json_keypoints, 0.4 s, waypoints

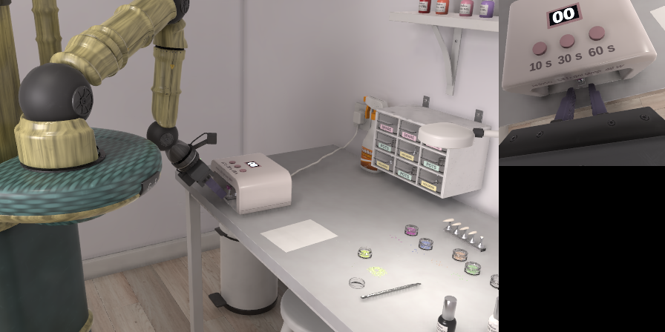R 163 477 32, 47 44 -77, 67 -74 -1, 26. Camera 620 -721 567, -28 90 -34, 95 30 1
{"arm": {"points": [105.9, 424.3, 123.7, 147.2, 493.6, 32.0, 178.0, 459.9, 31.7]}}

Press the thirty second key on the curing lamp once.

{"arm": {"points": [101.6, 420.0, 206.6, 136.2, 483.1, 107.9, 167.1, 449.4, 107.7]}}
